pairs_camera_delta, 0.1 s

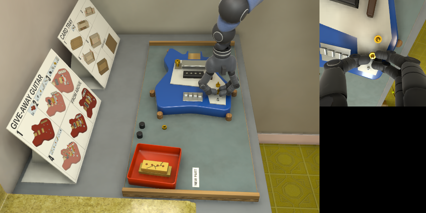R 225 -51 1313, 5 74 67, 99 -10 3, 5, tips 0 -17 159, 15 14 161, -15 8 158. Base. Camera 911, -5 -74 -67

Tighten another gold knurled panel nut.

position x=-3 y=+0 z=+1 rotation rx=+1.0 ry=+17.8 rz=+16.0 grip=-5 thumb thumb_x=+0 thumb_y=+6 thumb_z=-3 index index_x=+0 index_y=-8 index_z=-3 middle middle_x=+0 middle_y=-2 middle_z=-1 | base forward=+0 left=+0 turn_left=+0.0
